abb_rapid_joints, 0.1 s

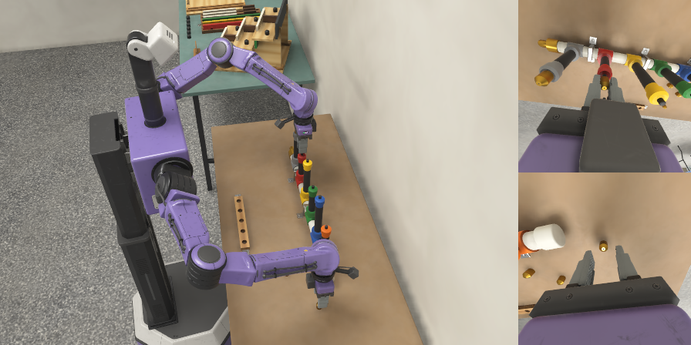R joints 143 87 20 96 65 87 -10, 429 -525 861, 0 0 -100, -13 -99 0, 40. L joints 122 3 53 73 -22 -85 69, 540 -7 1010, 0 0 -100, -13 -99 0, 18. Torso joints 748. Base. Camera 93 -1251 2146, 16 71 -69, 97 -26 -4
T_ROB_R: MoveAbsJ [143.3,87.1,20.1,96.0,64.9,87.2,-10.5], vmax, fine, tool0;
T_ROB_R: g_MoveTo 40.3;
T_ROB_L: MoveAbsJ [122.4,2.8,53.0,73.2,-21.6,-85.3,69.2], vmax, fine, tool0;
T_ROB_L: g_MoveTo 17.6;
Set_torso [747.7];
Set_base [0.0,0.0,0.0];

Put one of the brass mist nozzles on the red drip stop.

T_ROB_L: MoveAbsJ [121.6,2.6,52.4,73.8,-22.7,-83.5,68.8], vmax, fine, tool0;
T_ROB_L: g_MoveTo 0.3;
